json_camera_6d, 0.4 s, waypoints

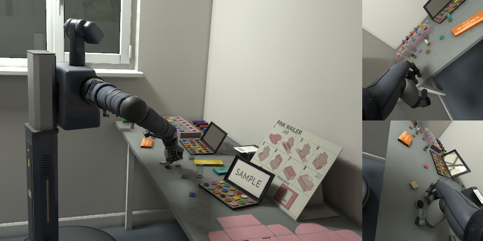R -51 208 1821, -6 96 27, 26 -25 93, 19, tips 17 23 107, 17 71 108, 6 43 74, -10 40 66, -22 39 59. L -399 -16 2337, -4 96 29, -97 3 -25, 22, tips 16 -21 106, 17 -72 108, 6 -43 74, -9 -40 66, -21 -39 59. Base. Camera 659, 6 -97 -24
{"right": {"position": [-0.051, 0.208, 1.821], "rotation": [-0.964, -0.124, 0.237, 0.261, -0.250, 0.932], "gripper": 0.019, "thumb": [0.017, 0.023, 0.107], "index": [0.017, 0.071, 0.108], "middle": [0.006, 0.043, 0.074], "ring": [-0.010, 0.040, 0.066], "little": [-0.022, 0.039, 0.059]}, "left": {"position": [-0.399, -0.016, 2.337], "rotation": [0.246, 0.288, -0.925, -0.968, 0.032, -0.248], "gripper": 0.022, "thumb": [0.016, -0.021, 0.106], "index": [0.017, -0.072, 0.108], "middle": [0.006, -0.043, 0.074], "ring": [-0.009, -0.040, 0.066], "little": [-0.021, -0.039, 0.059]}, "base": [0.000, 0.000, 0.000]}

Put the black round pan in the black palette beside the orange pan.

{"right": {"position": [-0.052, 0.223, 1.825], "rotation": [-0.964, -0.124, 0.237, 0.261, -0.250, 0.932], "gripper": 0.012, "thumb": [0.018, 0.027, 0.107], "index": [0.018, 0.064, 0.108], "middle": [0.006, 0.043, 0.074], "ring": [-0.010, 0.040, 0.066], "little": [-0.021, 0.039, 0.059]}, "left": {"position": [-0.399, -0.016, 2.337], "rotation": [0.246, 0.288, -0.925, -0.968, 0.032, -0.248], "gripper": 0.022, "thumb": [0.016, -0.021, 0.106], "index": [0.017, -0.072, 0.108], "middle": [0.006, -0.043, 0.074], "ring": [-0.010, -0.040, 0.065], "little": [-0.022, -0.040, 0.059]}, "base": [0.000, 0.000, 0.000]}
